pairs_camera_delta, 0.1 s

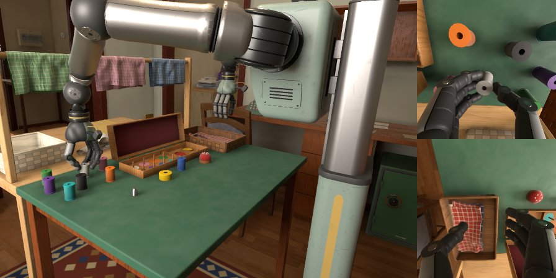R 78 -113 1221, -4 96 26, -52 20 -83, 69, tips 0 -44 145, 23 43 146, 0 43 147, -23 43 146. L -408 84 905, -4 96 28, -59 20 -78, 23, tips 0 18 144, 23 -16 145, 0 -23 147, -23 -14 145. Base. Camera 389, 4 -96 -27

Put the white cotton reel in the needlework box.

R: position x=+0 y=+0 z=+0 grip=+1 thumb thumb_x=+0 thumb_y=+0 thumb_z=+0 index index_x=+0 index_y=+0 index_z=+0 middle middle_x=+0 middle_y=+0 middle_z=+0 ring ring_x=+0 ring_y=+0 ring_z=+0 | L: position x=+1 y=-15 z=-4 grip=-15 thumb thumb_x=+0 thumb_y=-4 thumb_z=-1 index index_x=+0 index_y=+0 index_z=+0 middle middle_x=+0 middle_y=+10 middle_z=-3 ring ring_x=+0 ring_y=+0 ring_z=+0 | base forward=+0 left=+0 turn_left=+0.0
